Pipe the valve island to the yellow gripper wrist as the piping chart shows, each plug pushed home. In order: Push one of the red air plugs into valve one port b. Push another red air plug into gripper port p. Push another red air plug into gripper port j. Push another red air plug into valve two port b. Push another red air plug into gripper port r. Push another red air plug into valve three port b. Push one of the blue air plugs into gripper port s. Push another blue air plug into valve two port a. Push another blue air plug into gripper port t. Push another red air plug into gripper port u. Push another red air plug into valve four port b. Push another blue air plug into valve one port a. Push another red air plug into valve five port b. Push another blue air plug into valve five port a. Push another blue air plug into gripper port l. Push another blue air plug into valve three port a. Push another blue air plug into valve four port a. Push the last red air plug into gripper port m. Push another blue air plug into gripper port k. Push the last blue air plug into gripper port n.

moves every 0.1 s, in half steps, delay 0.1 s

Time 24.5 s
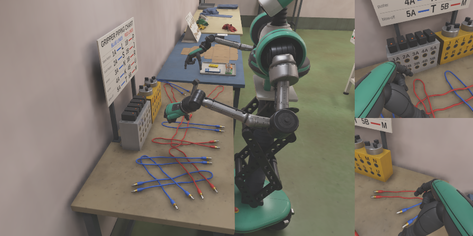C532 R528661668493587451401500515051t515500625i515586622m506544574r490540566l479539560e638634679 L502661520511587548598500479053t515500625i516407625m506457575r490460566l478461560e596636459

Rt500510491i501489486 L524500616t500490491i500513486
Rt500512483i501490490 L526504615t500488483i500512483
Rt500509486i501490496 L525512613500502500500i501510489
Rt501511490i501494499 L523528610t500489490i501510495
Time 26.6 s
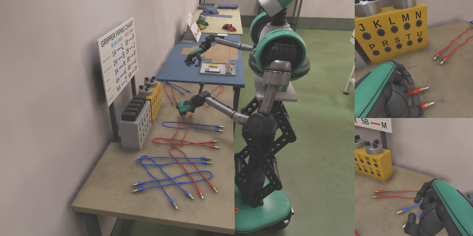C532 R528661668493587451401500515013t518527607i517566608m506543574r490540566l478539560e638634679 L515697586512587548597500476013t517473606i517433608m506457574r490460567l478461560e591658495

L489518508497504484500r500500499
L486526511496506480500
L486530511496506480500
L489528506497504486500
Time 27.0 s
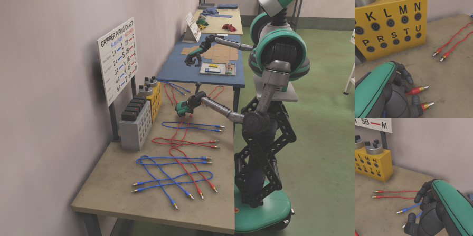C532 R528661668493587451401500515013t518527607i517566608m506543574r490540566l478539560e638634679 L514701588523586546596489473013t517473606i517433608m506457574r490460566l478461560e584657499

L492522501
L490512502
L484504503500498502500
L486500503502500510500
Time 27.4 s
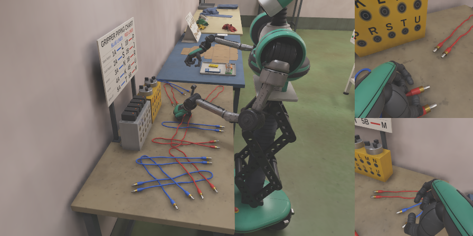C532 R528661668493587451401500515013t518527607i517566608m506543574r490540566l478539560e638634679 L511705589527585545595484472013t517473606i517433608m506457574r490460566l478461560e582656501

L492498501503500518500
L500496500506500519500
L504496499506500519500
L504496499
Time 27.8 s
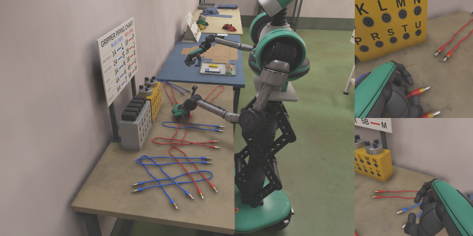C532 R528661668493587451401500515013t517527607i517566608m506543574r490540566l478539560e638634679 L510704589518586547596496472013t517473606i517433608m506457574r490460566l478461560e585657499

hold
hold
hold
hold
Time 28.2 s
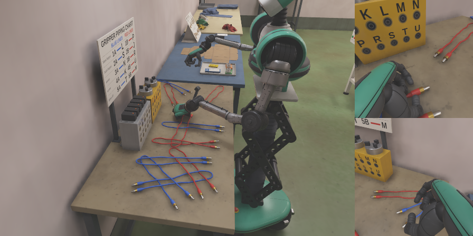C532 R528661668493587451401500515013t517527607i517566608m506543574r490540566l478539560e638634679 L510704589515587548596499472013t517473606i517433608m506457574r490460566l478461560e586657499

hold
L504500497500494502500
L506500497500490502500
L508506499502492500500
